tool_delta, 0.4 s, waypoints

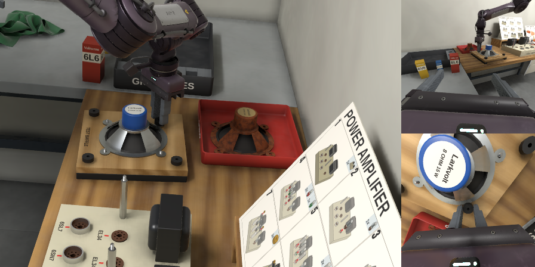R -22 781 1302, 0 100 0, -62 0 78, 24. L -502 678 1590, 93 15 -34, -35 8 -93, 110. Base. Camera 840, 5 53 84, 100 -10 0

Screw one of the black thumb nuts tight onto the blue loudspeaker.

R500500501500500501515 L500500500500500500500 B500500500
